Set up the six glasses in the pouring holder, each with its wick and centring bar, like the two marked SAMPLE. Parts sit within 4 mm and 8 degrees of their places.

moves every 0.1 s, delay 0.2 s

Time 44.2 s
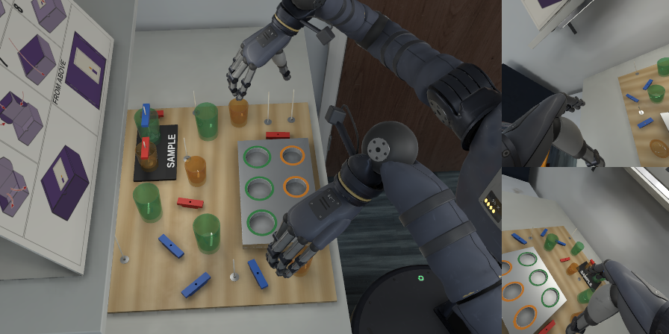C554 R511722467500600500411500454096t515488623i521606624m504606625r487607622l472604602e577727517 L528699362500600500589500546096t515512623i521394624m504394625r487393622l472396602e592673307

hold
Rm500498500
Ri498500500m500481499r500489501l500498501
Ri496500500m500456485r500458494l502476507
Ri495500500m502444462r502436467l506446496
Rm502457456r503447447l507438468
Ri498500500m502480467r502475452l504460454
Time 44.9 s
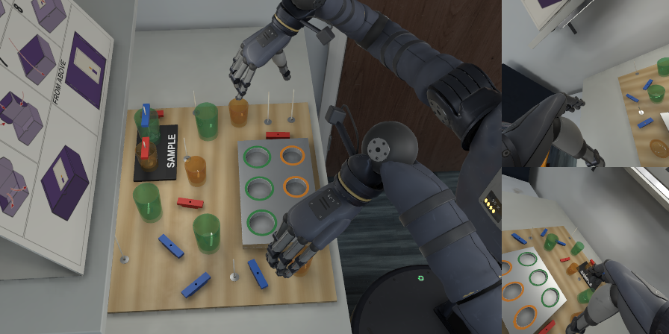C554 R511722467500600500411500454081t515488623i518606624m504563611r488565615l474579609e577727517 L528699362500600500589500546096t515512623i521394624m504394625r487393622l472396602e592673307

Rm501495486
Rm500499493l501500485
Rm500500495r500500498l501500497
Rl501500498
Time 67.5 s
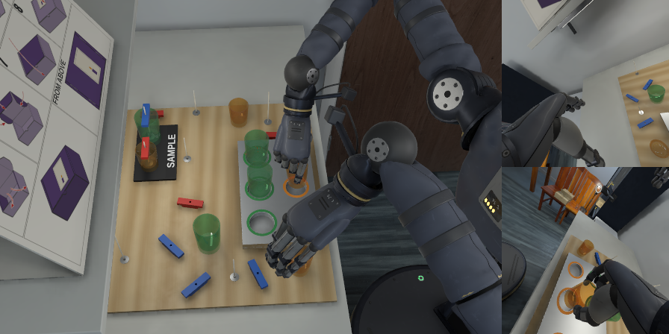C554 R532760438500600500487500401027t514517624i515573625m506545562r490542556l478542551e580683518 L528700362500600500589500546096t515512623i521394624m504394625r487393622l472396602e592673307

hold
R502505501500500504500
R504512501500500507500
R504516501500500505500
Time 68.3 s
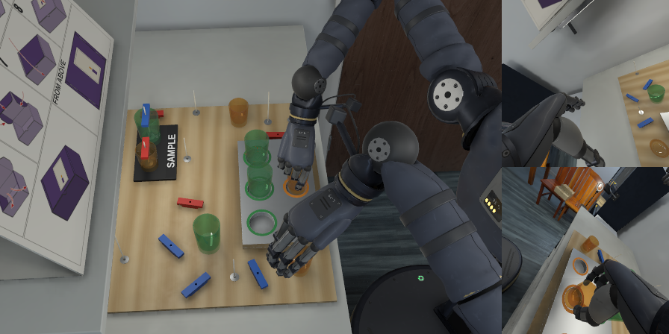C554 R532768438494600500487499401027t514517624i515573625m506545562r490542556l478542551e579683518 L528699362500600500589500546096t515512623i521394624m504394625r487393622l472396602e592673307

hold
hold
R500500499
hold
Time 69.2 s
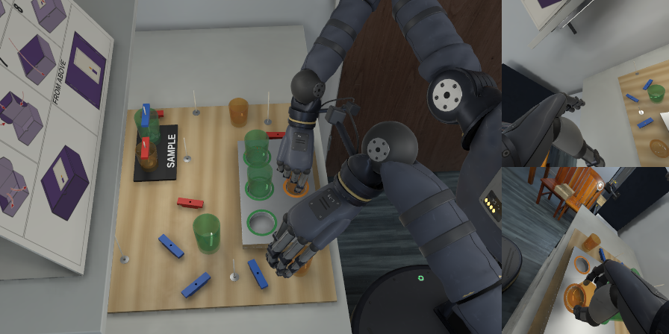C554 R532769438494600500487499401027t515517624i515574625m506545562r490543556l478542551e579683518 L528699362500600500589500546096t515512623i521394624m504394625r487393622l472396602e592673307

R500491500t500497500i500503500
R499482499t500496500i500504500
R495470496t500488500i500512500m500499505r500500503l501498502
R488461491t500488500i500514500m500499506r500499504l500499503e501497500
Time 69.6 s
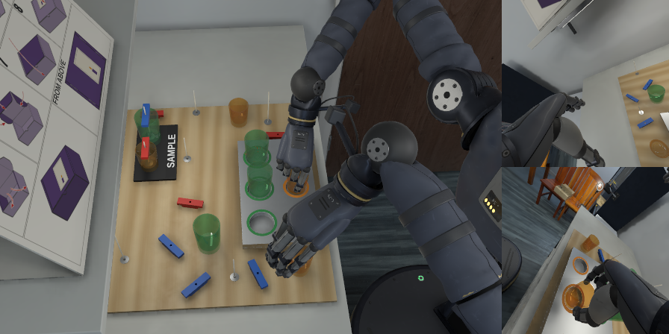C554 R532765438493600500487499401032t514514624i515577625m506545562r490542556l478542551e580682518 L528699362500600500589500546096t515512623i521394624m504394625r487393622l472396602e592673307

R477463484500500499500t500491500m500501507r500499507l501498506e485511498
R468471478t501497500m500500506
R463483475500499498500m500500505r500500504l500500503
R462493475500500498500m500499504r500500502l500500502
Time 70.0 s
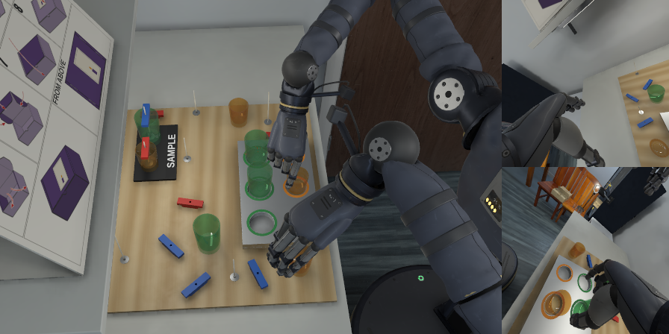C554 R523750432494600500487500401050t514502624i515591626m506545570r490540563l479539557e574687517 L528699361500600500589500546096t515512623i521394624m504394625r487393622l472396602e592673307

R460499475r500500502l500500502e455584470
R458503472500501499500r500500502e456568458
R457506469500500499500e458549451
R457508468500500499500e463533450
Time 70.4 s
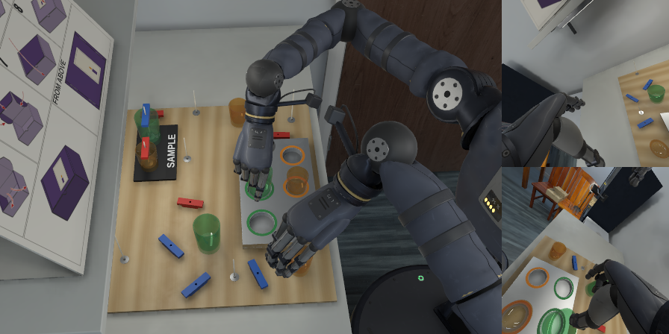C554 R506749421497600500486499401050t515503625i515591626m506544574r490540565l478539559e555720505 L528700362500600500589500546096t515512623i521394624m504394625r487393622l472396602e592673307

R458510469500499499500e469522452
R461510472e474512456
R469510479501500500500
R479510486
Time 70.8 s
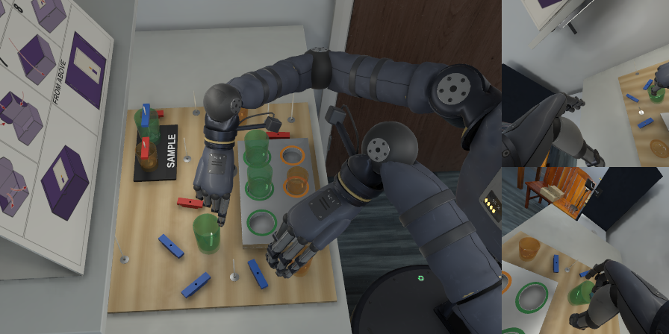C554 R488753408500600499487500401050t515503625i515591626m506544574r490541566l478539559e541731484 L528699361500600500589500546096t515512623i521394624m504394625r487393622l472396602e592673307

R489508493500500501500
hold
R500500500
hold
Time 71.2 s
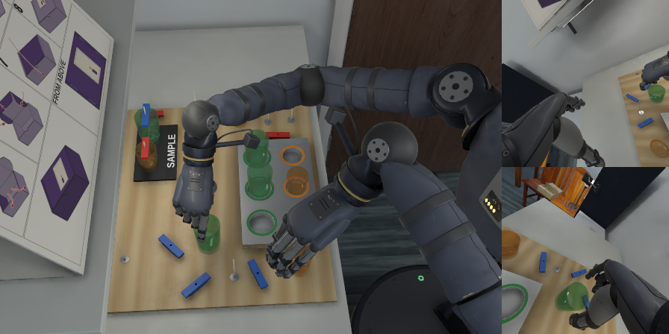C554 R482756404501600500487500401050t515503625i515591626m506544574r490541566l478539559e538732477 L528700361500600500589500546096t515512623i521394624m504394625r487393622l472396602e592673307

hold
R500503500t500504500i500496500
R500507500
R501511500t500504500i500496500
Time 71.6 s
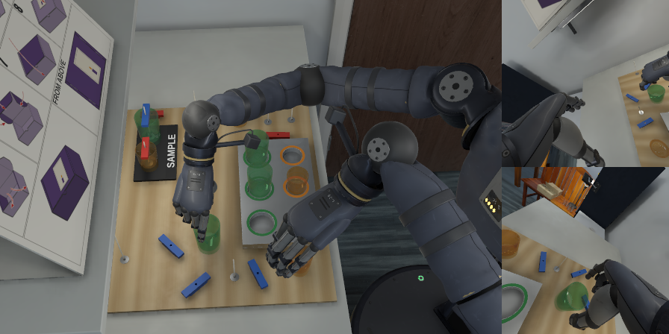C554 R482756404500600500487500401049t515503625i515590626m506544574r490541566l478539559e538732478 L528699361500600500589500546096t515512623i521394624m504394625r487393622l472396602e592673307

R501515500t500504500i500496500
R501515500t500504500i500496500
R500512500t500504500i500496500
R500507500t500504500i500495500
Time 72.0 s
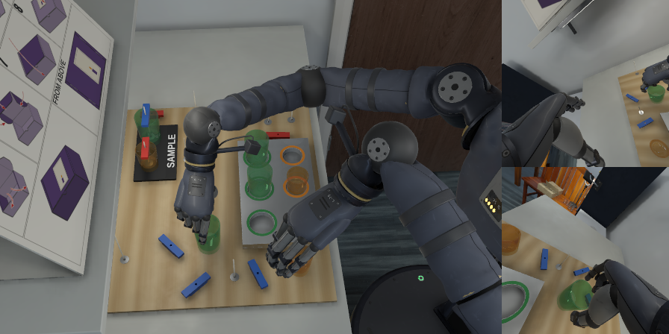C554 R482762404500600500487500401041t515508625i515585625m506544574r490541566l478539559e539735478 L528699362500600500589500546096t515512623i521394624m504394625r487393622l472396602e592673307

Rt500504500i500495500
Ri500495500
Rt500503500i500501500
Rt500501500i500499500
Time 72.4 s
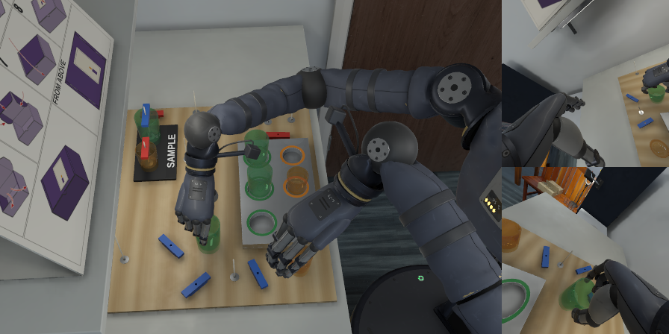C554 R482764404500600500487500401035t515512625i515580626m506544574r490541566l478539559e540735478 L528699361500600500589500546096t515512623i521394624m504394625r487393622l472396602e592673307

Rt500505500i501494500m500500499r500500499l501500499
Rt500509499i501489499m500500497r500500497l501500497
R501495500t500511499i501488499
R502487501t501513498i501488498m500500497r500500497
R511479504i501487498m500500497r500500497l501500498
R523475508m500500497l501500498
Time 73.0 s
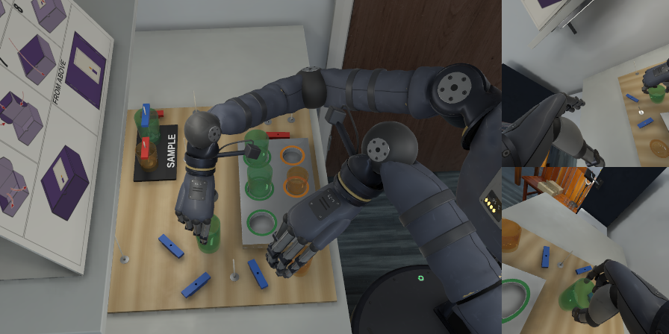C554 R482762404500600500487500401033t515513625i515579626m506544571r490540563l479539557e539734478 L528700361500600500589500546096t515512623i521394624m504394625r487393622l472396602e592673307

R535478511t501512499m500500497r500500497l500500498
R543485514m500500497r500500497l500500498
R545492516
R543497515m500500497r500501497l500501498
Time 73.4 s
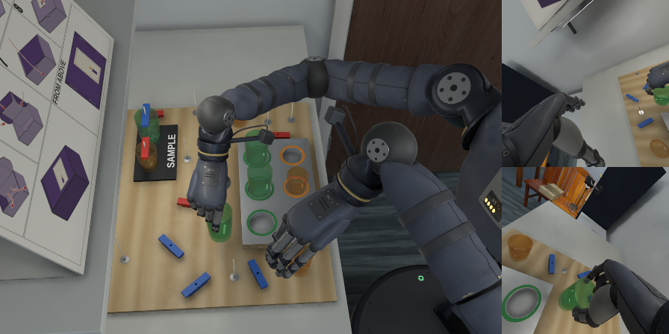C554 R494753408500600500487500401033t515514624i515578625m506544568r490540560l479539554e545731489 L528700361500600500589500546096t515512623i521394624m504394625r487393622l472396602e592673307

R534502511
R522506507e514487519
R511505503m500501498r500501499l500501499
R503502501
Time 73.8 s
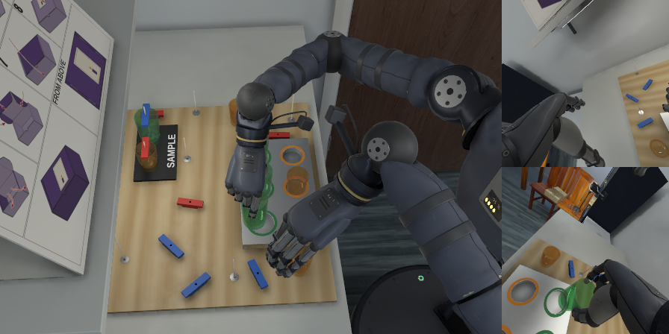C554 R510753413500600500487500401033t515513624i515578625m506544564r490541557l479540552e553725502 L528699362500600500589500546096t515512623i521394624m504394625r487393622l472396602e592673307

hold
R500500500r499501499l500501499
hold
R501503500
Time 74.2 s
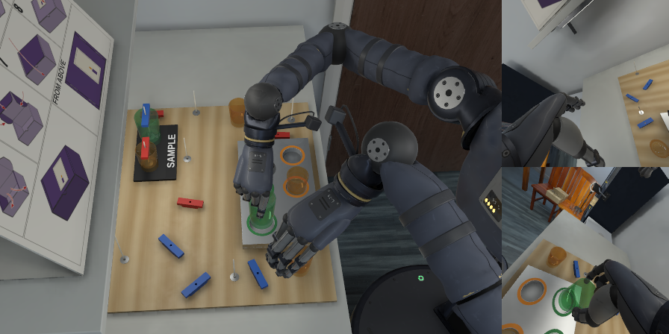C554 R511754414500600500487500401033t515513624i515578625m506545563r490542557l478541551e554724503 L528700361500600500589500546096t515512623i521394624m504394625r487393622l472396602e592673307

R501508501501500501500
R500513501
R500515500
R500513499
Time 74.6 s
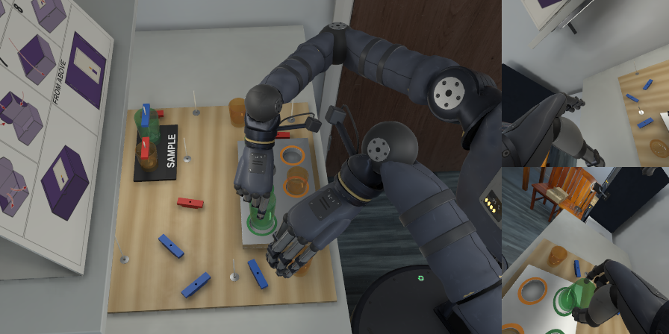C554 R512756414499600501487501401033t515513624i515578625m506545563r490542556l478542551e555725503 L528699361500600500589500546096t515512623i521394624m504394625r487393622l472396602e592673307

R501509500
R501505500
hold
hold
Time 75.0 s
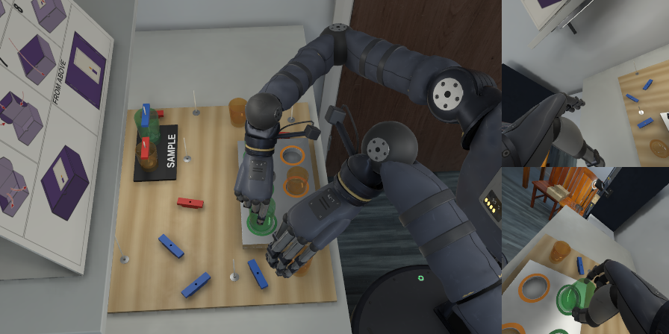C554 R512762414499600501487501401033t515513624i515578625m506545563r490542556l478542551e555726503 L528700362500600500589500546096t515512623i521394624m504394625r487393622l472396602e592673307

hold
Rt501509499i501492499
Rt500503500i500498500
Rt500499500i500501500
R500498500t500498500i500502500
R500492499t500497500i500503500
R501485498t500496500i500505500m500500501
R506476493t500493500i500507500m500499505r500498503l500499501
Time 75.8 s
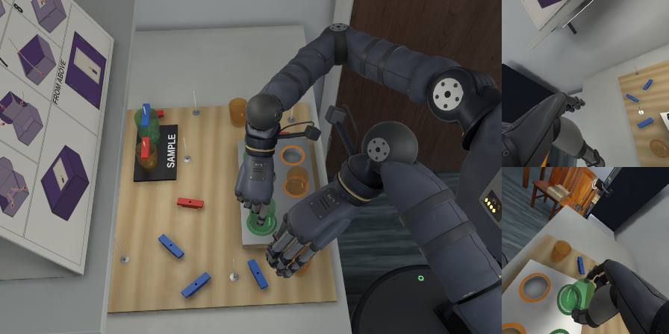C554 R512760414499600501487501401037t515511624i515581625m506545563r490542556l478542551e555725503 L528700362500600500589500546096t515512623i521394624m504394625r487393622l472396602e592673307

R512471486t500496500m500498507r500498506l501498505
R520477476500500500500t500498500m500498508r500499505l501498507
R526488468m500500506r500500503l501498505
R529500464m500501504r500500502l500500503
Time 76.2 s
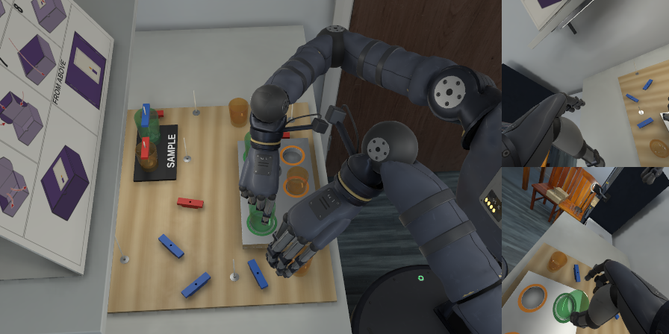C554 R517750408499600501487500401045t515505625i515587625m506543569r490540561l478540555e551726499 L528699362500600500589500546096t515512623i521394624m504394625r487393622l472396602e592673307

R530509464499500499500m500501503r500500502l500500502
R526518468
R520523476r500500502
R512523486r500500502
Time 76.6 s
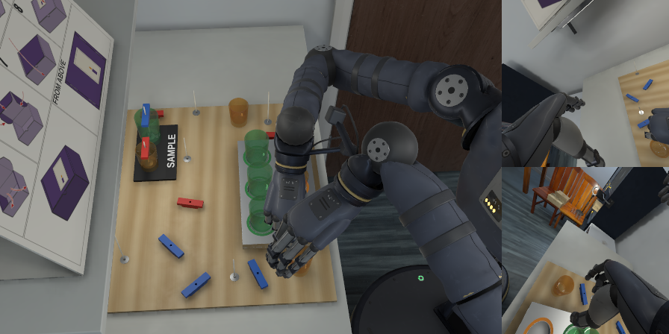C554 R529753393500600500487500401045t515506624i515587625m506544574r490541563l478540558e546734490 L528699361500600500589500546096t515512623i521394624m504394625r487393622l472396602e592673307

R505518495r500500502l501499501
R501510499r500500502
hold
hold
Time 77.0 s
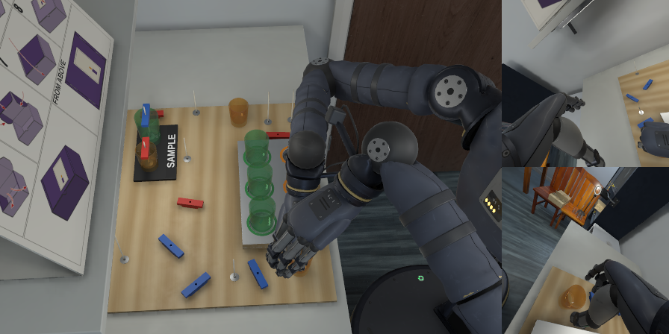C554 R532761390500600500487500401045t515506624i515587625m506544574r490540565l479539560e547738488 L528699362500600500589500546096t515512623i521394624m504394625r487393622l472396602e592673307

hold
R500505500t500504500i500495500
R500510501
R501514501t500504500i500495500
R500516500t500504500i500495500
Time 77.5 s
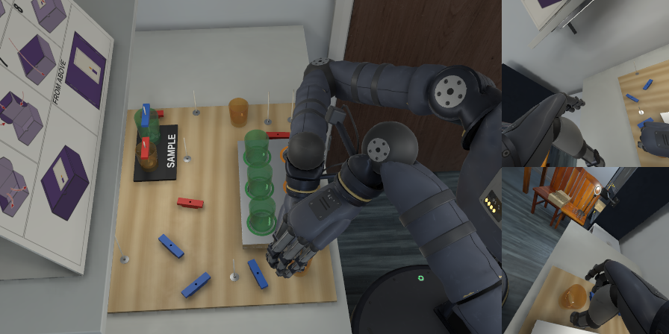C554 R532763390500600500487500401042t515507625i515585625m506544574r490540566l479539560e547738488 L528699361500600500589500546096t515512623i521394624m504394625r487393622l472396602e592673307

R500515500i500495500
R501511500t500503500i500495500
Rt500503500i500495500
R500501500t500504500i500495500
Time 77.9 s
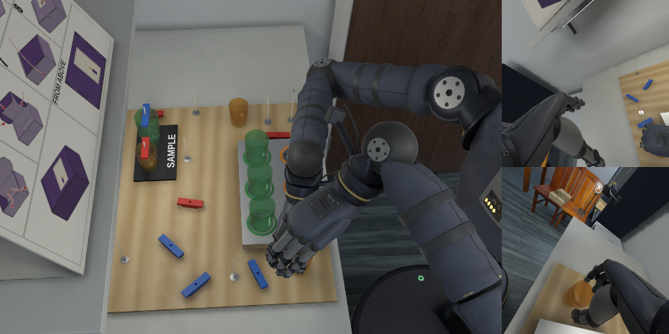C554 R532769390500600500487500401035t515512624i515579625m506544574r490540566l479539560e549740489 L528699361500600500589500546096t515512623i521394624m504394625r487393622l472396602e592673307

Rt500504500i500495500
Rt500504500i500501500
Rt500500499i500499500
Rt500504499i500494499m500500499r500500499
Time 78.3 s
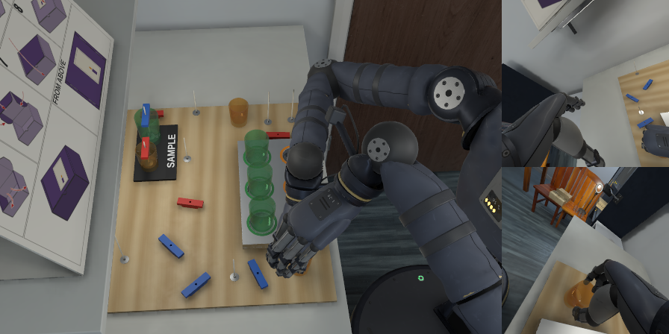C554 R532770390500600500487500401029t515515625i515575626m506544574r490540566l479539560e549740489 L528699361500600500589500546096t515512623i521394624m504394625r487393622l472396602e592673307

R500499500t500507499i501488498m500500497r500500497l500500498
R500493501t501512499i501488498l501500497
R500485503500499500500m500500497r500500497
R501479511500497500500t501513498i501490498m500500497r500500497l501501497
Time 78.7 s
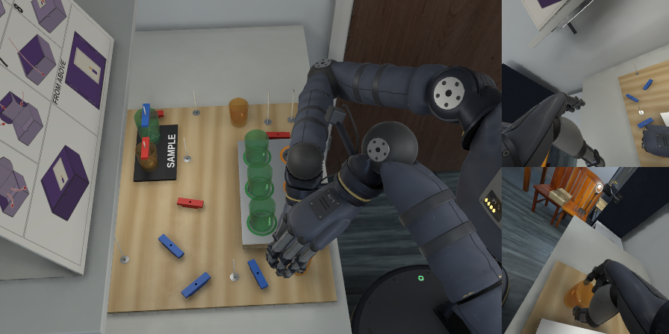C554 R532769390500600500487500401028t515515624i515573625m506544572r490540564l479539559e549740490 L528699362500600500589500546096t515512623i521394624m504394625r487393622l472396602e592673307

R502476520501496500500i501489498m500500497
R502480532500494500500m500500497r500500497l500500498
R502487540500492500500m500500497r500501497l500500498
R503494542500492500500
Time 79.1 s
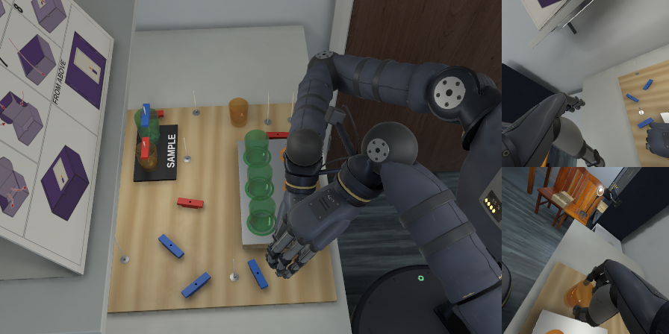C554 R532760396500600500491500400027t515517624i515574625m506544569r490540561l479540555e551732497 L528700361500600500589500546096t515512623i521394624m504394625r487393622l472396602e592673307

R503498537500493500500t501512499m500500497r500501497l500501498
R501503525500495499500
R500506514500497499500
R500505506m500501498r500501498l500501498
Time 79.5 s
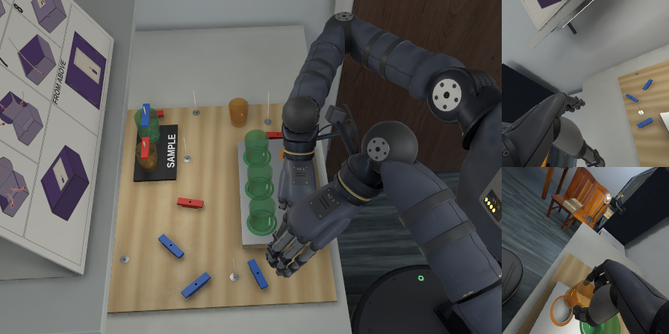C554 R533758413499600500502500400027t515517624i515573625m506544565r490541558l479540553e561716510 L528699362500600500589500546096t515512623i521394624m504394625r487393622l472396602e592673307

R500502502501500500500
hold
hold
R501505500501500500500
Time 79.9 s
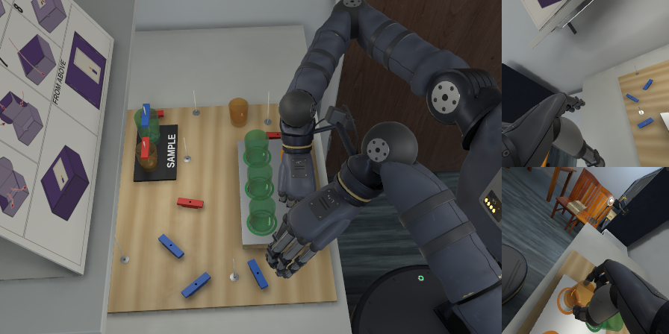C554 R533760415500600500504500400028t515517624i515573625m506545563r490542556l478541551e562713511 L528700361500600500589500546096t515512623i521394624m504394625r487393622l472396602e592673307

R501511500502500500500
R500514500
R500514500
R500511500
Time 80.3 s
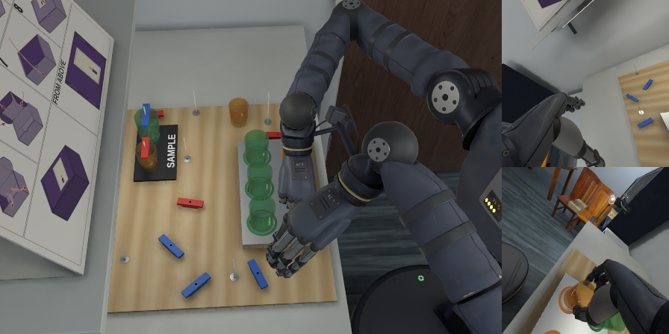C554 R533763415500600502504502400028t515517624i515573625m506545563r490542556l478541551e561715511 L528699361500600500589500546096t515512623i521394624m504394625r487393622l472396602e592673307

R500507500
R500504500
hold
hold
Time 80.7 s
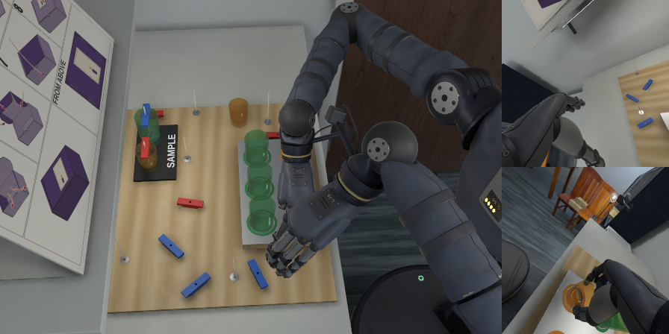C554 R533767415500600502504502400028t515517624i515573625m506545563r490542556l478541551e561716511 L528699362500600500589500546096t515512623i521394624m504394625r487393622l472396602e592673307

hold
Rt500506499i501494499
R501499500t501500500i500499500
Rt500498500i500502500
R500498499t500497500i500503500
R500491499t500497500i500504500
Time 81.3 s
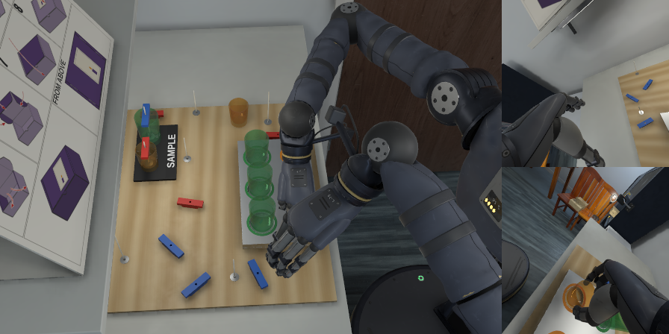C554 R533768415500600502504502400029t515515624i515574625m506545563r490542556l478541551e562716511 L528699362500600500589500546096t515512623i521394624m504394625r487393622l472396602e592673307

R499483499t500494500i500507500m500499503r500499502l500499501
R494472495i500507500m500500506r500498506l501498505
R488464490t500498500m500500506r500499505
R479466482m500500506
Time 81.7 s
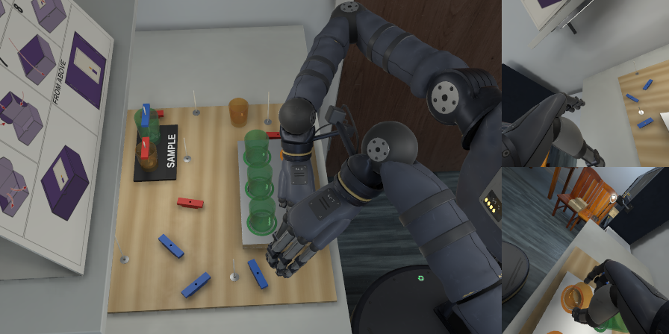C554 R533762415500600502504502400036t515511624i515580625m506544565r490541557l478541551e560717510 L528699362500600500589500546096t515512623i521394624m504394625r487393622l472396602e592673307

R470473474499500500500m500499505r500500502l500500502
R464483469m500499504r500500502l500500502
R462491467m500500503
R462497467r500500502l500500502
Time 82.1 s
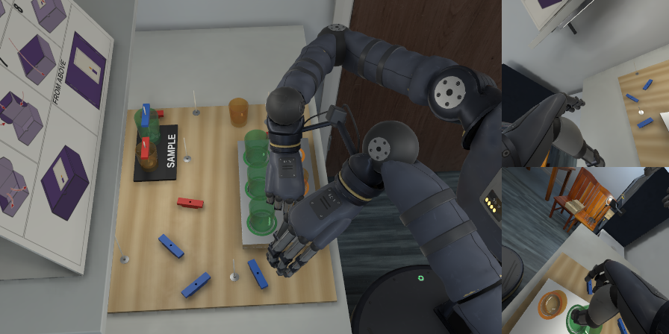C554 R522749406500600501504501400039t515510624i515583625m506544572r490540562l479539556e548729494 L528699362500600500589500546096t515512623i521394624m504394625r487393622l472396602e592673307

R462500467r500500502
R464503469499500501500r500500502l500500502
R467505472r500500502
R476507481
